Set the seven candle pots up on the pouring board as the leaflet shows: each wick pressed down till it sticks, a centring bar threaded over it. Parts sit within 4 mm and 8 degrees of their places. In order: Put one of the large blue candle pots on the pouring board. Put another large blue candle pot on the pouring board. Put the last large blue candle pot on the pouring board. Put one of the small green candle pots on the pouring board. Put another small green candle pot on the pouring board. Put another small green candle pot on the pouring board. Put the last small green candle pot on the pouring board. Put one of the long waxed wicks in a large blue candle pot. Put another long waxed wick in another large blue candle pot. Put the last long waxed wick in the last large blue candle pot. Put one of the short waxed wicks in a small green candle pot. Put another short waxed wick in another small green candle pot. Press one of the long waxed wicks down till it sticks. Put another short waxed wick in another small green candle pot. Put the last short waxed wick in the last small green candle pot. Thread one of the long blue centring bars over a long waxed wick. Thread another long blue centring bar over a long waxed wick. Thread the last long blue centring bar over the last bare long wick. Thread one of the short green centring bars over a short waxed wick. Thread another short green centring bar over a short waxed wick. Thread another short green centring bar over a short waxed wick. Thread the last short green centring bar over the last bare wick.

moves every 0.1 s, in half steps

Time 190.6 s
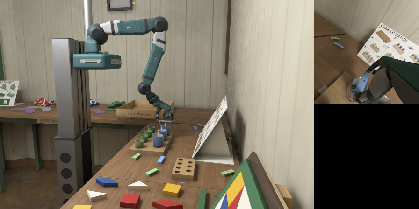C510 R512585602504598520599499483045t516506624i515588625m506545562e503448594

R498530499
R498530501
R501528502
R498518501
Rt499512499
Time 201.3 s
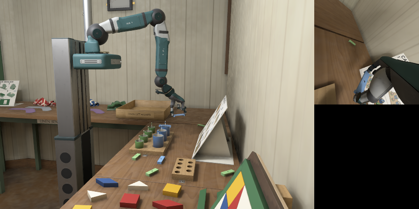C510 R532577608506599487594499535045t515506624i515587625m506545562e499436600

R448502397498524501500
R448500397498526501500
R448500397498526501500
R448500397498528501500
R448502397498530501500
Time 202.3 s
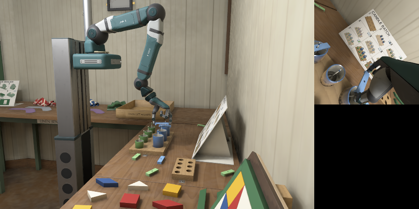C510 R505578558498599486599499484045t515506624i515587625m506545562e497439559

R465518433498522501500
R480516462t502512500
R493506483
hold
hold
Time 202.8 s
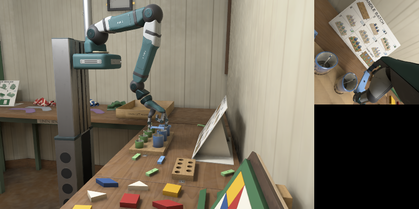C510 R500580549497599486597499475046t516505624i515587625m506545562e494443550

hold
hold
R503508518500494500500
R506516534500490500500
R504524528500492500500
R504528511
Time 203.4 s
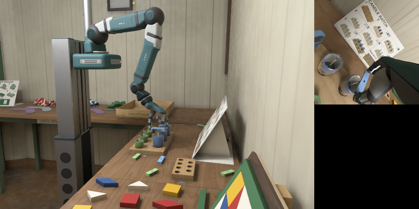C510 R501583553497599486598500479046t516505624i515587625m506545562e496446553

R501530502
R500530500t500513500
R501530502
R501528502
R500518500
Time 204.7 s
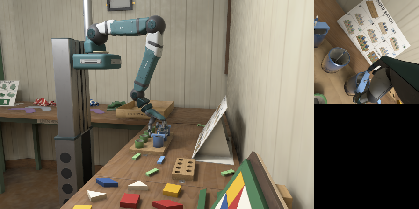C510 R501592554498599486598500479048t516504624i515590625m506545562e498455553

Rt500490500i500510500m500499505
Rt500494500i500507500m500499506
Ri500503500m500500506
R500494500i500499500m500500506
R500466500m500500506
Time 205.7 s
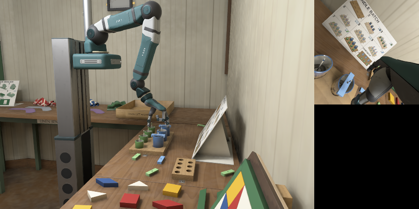C510 R501577546497599490594499466059t515496624i515597625m506544574e492439548

R497494415509538495500
R496498411509538495500
R495500409509538495500
R495506407510538493500
R495524407508536493500
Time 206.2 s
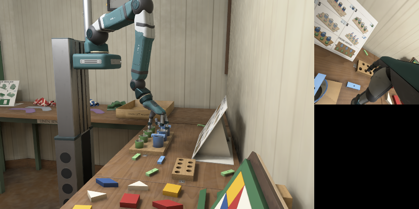C510 R501577524501600500577499436059t515496624i515597625m506544574e482436534

R495548414508534493500
R495578441505522496500
R495598470501510498500
R495596491
R498578499
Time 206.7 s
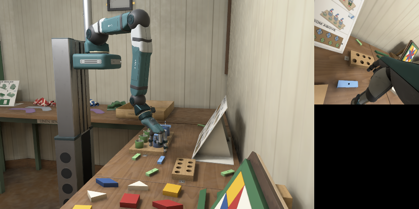C510 R500596512504600504565500424059t515496624i515597625m506544574e479456526

R498544501
R498516501
hold
hold
R508500500500504492500
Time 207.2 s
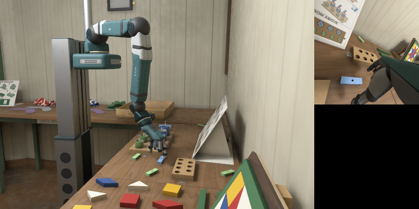C510 R500602512504600503565500424059t515496624i515597625m506544574e479461526

R516500499498508486500
R519500500497510482500
R519498500497510482500
R519500500497508482500
R520500498496508480500
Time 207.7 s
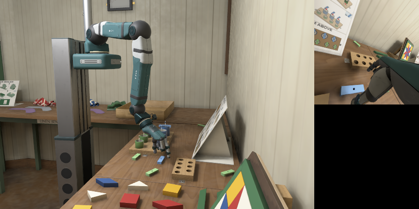C510 R505602511519598500559489420059t515496624i515597625m506544574e481465527

R520500498496508480500
R521500500498508480500
R521500500498508480500
R521500500498508480500
R519500500499506482500
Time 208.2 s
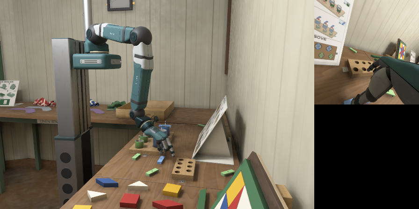C510 R511601511536593496550478416059t515496624i515597625m506544574e482472529

R519502500500506481500
R519502500500506479500
R518506499500506479500
R513524500500504485500
R501540502500502492500
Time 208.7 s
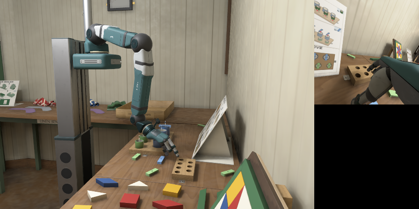C510 R516603511550587494541470414059t515496624i515597625m506544574e482480531

R478532509499504496500
R454512514499506498500
R441506512500508500500t497498500
R439506504500510500500
R438506494498512501500t494496499
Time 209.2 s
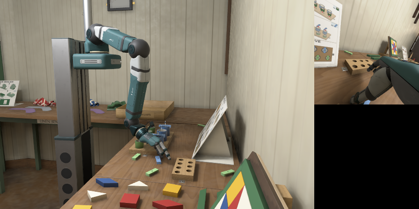C510 R506607513551586492536470411056t520499625i515597625m506544574e478485529

R440504487498512501500t492495498
R457494488498508501500
R475484493499504502500t490495498
R489476497498498507500t494497499
R496474499500496513500t501501500
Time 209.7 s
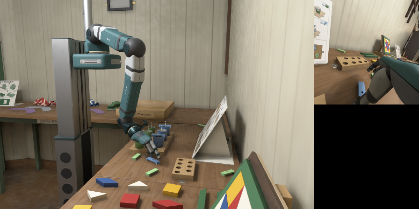C510 R497604511549587488531470410061t511494623i515597625m506544574e474483525

R498482501501492516500t504502501
R500492500501492518500
R501498502504490520500
R501498502504490520500
R501498502503490518500
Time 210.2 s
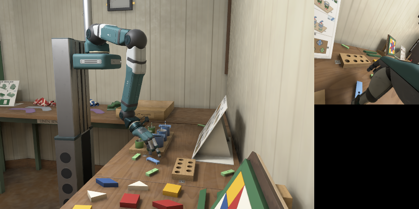C510 R496602511535593493542478412060t515496624i515597625m506544574e476474524

R499498502503490518500
R501498502503490518500
R501500502503490518500
R500500500503488518500
R501498502503488518500
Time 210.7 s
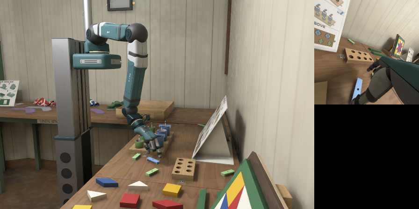C510 R496602512520598498553488416059t515496624i515597625m506544574e477468524

R501498502503488518500
R501500502505488517500
R501500502505488515500
R501498502504490513500
R500498500502494508500
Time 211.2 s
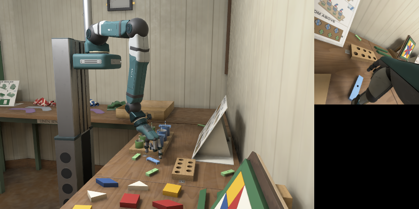C510 R495602513506600503562499422059t515496624i515597625m506544574e478462524

R500498500501498504500
hold
hold
R499522504499496502500
R498540507497492503500
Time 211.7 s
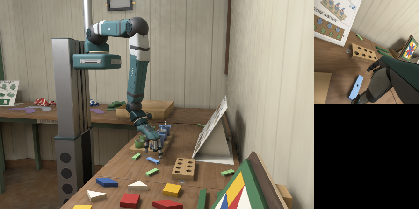C510 R495603513504600504564500423059t515496624i515597625m506544574e478463524

R500542506
R501530502
R498518501
R498506501
hold
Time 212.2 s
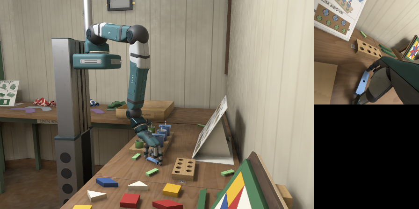C510 R495610514503600502565500424059t515496624i515597625m506544574e478470525

hold
R500500500t500506500i500494500
hold
Rt500505500i500494500
Rt500505500i500494500
Rt500505500i500494500
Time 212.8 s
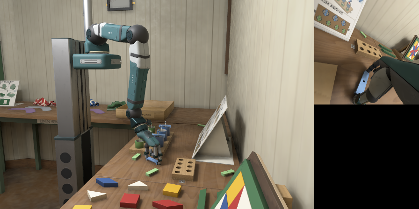C510 R495610514503600502565500424049t515503624i515589625m506544574e478470525

Rt500505500i500494500
Rt500503500i500496500
Rt501507501i501492501m500500498
Rt501512500i501489500m500500497
Rm500500497
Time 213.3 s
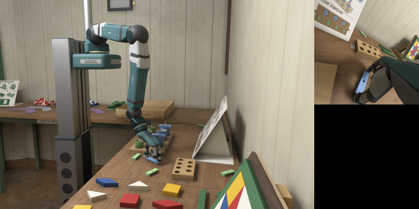C510 R495610514503600502565500424046t515504624i515587625m506544572e478470525

R500494500t500512500i501489500m500500497
R500466500m500500497
R500432500m500500497
R500404500
R501392504t500511500m500500497
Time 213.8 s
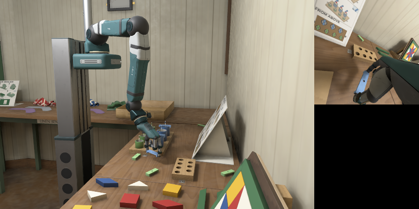C510 R495598514503600502565500424046t515505624i516587625m506544568e478458525

R505394522500496500500
R510406545502490499500m500500497
R515434577502484499500
R520464600502478499500m500501498
R520488615504474499500
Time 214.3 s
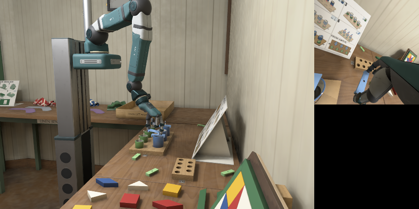C510 R497578527504600503573500432046t515505624i516587625m506544564e483438534

R524496618504472499500
R524500620503470497500
R524500620503468497500
R522502621504468499500
R521506617504468499500
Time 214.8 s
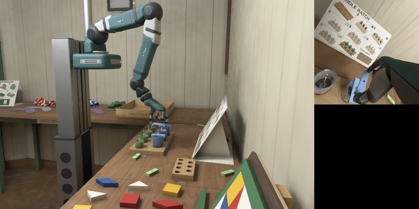C510 R503577557503600506588500453046t515505624i516587625m506545563e495440554

R518514601504472499500
R516520579504478499500
R510514547502488499500
R504506520
hold
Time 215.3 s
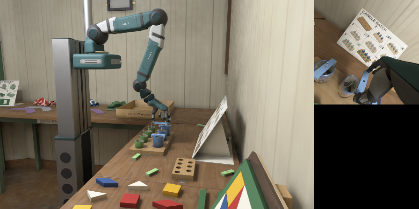C510 R506580573503600508595500468046t515505624i516587625m506545563e501444569

hold
R501500502500500500500
hold
hold
hold
R502500501
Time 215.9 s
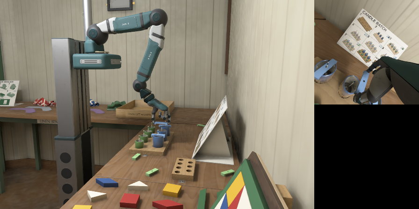C510 R506580573503600509595500468046t515505624i516587625m506545563e501444569

hold
hold
Rt502511500i500489500m500500499
R500504508500498500500
R503512524500492500500
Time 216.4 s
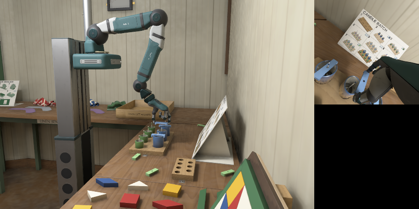C510 R506581574503600509595500469046t516505624i515587625m506545562e501444570

R502520529500490500500
R501526518
R500530506
R500530500t499511500
R502530499
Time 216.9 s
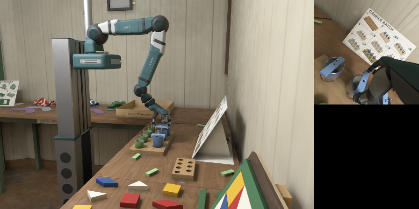C510 R506588578502600509596500473046t516505624i515587625m506545562e503451573

R500530500
R500522500
hold
R500502500
hold
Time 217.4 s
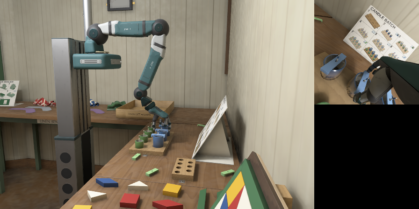C510 R506592578502600509596500473046t515505624i515587625m506545562e503455573

hold
Rt500505500i500494500
Rt501500500i501500500
Rt500498500i500502500
Rt500496500i500504500
Rt500494500i500507500m500499503
Rm500498507
Rt500498500m500498507
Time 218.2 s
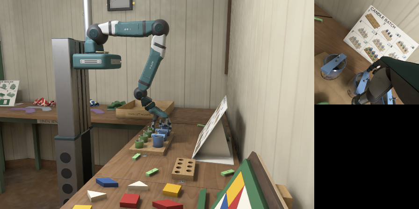C510 R506592578502600509596500473056t516498624i515595625m506544566e503456573

Rm500500506
R502482499m500501505
R502450499
R491430484498504501500m500500502
R473430460498510501500m500500501
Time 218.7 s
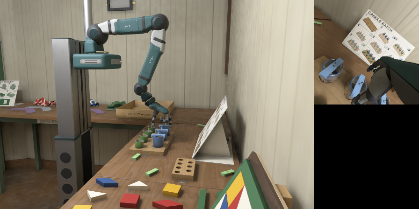C510 R506583577503600509596500472056t515498624i515595625m506544573e502447572

R455448434496518501500m500500501
R445472414494524502500
R437492404494528502500
R436500400495532504500
R436500398493532504500
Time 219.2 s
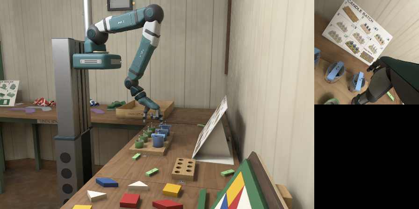C510 R493576556502600504588500452056t515498624i515595625m506544574e494442551

R436500398493532504500
R434502399493532504500
R434504399493534504500
R437516402495532506500
R440536407495528506500
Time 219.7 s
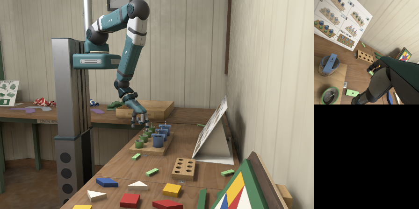C510 R477577531499600499571500429056t515498624i515595625m506544574e477443526

R453562429495520506500
R470590457497512503500
R486600481
R494590495
R498562499
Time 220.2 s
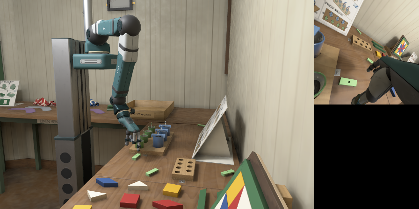C510 R470598521497600498563500422056t515498624i515595625m506544574e469463517

R498530501
hold
hold
R521498500496496495500
R540498500490492488500
